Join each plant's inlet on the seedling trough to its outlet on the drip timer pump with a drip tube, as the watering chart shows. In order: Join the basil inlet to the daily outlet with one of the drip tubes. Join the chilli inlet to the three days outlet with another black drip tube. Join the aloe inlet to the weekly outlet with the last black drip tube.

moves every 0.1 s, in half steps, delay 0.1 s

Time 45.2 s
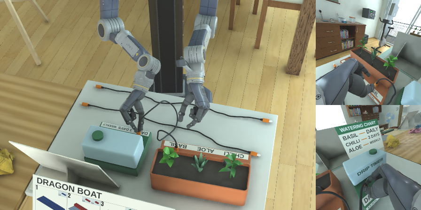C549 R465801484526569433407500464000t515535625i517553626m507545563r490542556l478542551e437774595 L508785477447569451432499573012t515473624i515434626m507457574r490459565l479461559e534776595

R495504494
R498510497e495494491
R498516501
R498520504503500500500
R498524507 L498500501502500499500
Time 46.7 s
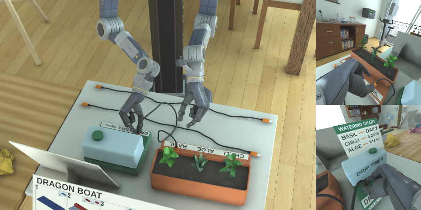C549 R464803482525568431406499465000t519535625i517553626m507545563r490542556l478542551e436774594 L508785477447569451432499573012t515473624i515434626m507457574r490459565l479461559e534775595

R502544506
Rt497510497i501490497m500500501l500500501
hold
Rm500500502r500500501
hold
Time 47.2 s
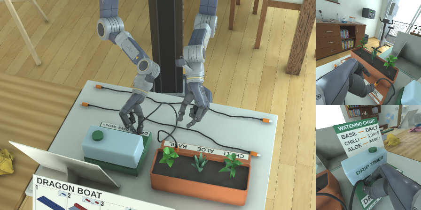C549 R464804482525568431406499465000t519534625i517552626m507545564r490542556l478542551e436774594 L508785477447569451432499573012t515473624i515434626m507457574r490459565l479461559e534775595

R501532507r500500502l501499501
R501518504
R501504502
R501496502
R500494503t498512497
R500494503t498507497i500496498m500499503r500499501l501500502
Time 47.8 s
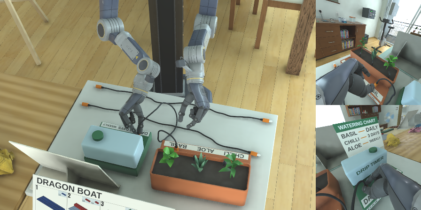C549 R464804482525570433406500465000t518534625i517552626m507545565r490542558l479541553e436774594 L508786477447570452432499573012t515473624i515434626m507457574r490459565l479461559e534775595

Rt498500499i499506500m500499506r500498504l501498503
R500494503t498494499i499512499m500499508r500500504l500499505
Rt499493500i499513500r500500504l500499504
Rr500501503l500500503
Ri499504500m499500502r500500502
